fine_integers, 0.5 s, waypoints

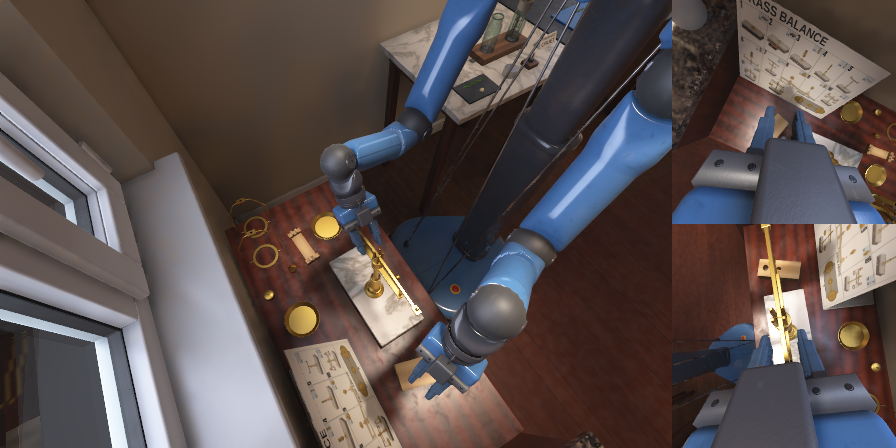R 528 58 313, -2 56 -83, 100 4 0, 37. L 605 370 374, 48 15 -86, 28 -96 -1, 27. Base. Camera 726 347 1054, -18 -45 -88, -87 48 -6
52764,5803,31279,-18450,-19115,-5591,3738,60473,36952,37422,-29301,-4181,-7882,2736,0,0,0

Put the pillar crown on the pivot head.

55321,2748,35037,-19619,-18323,-5442,3738,60470,36946,37437,-29299,-4180,-7886,2736,1,0,0
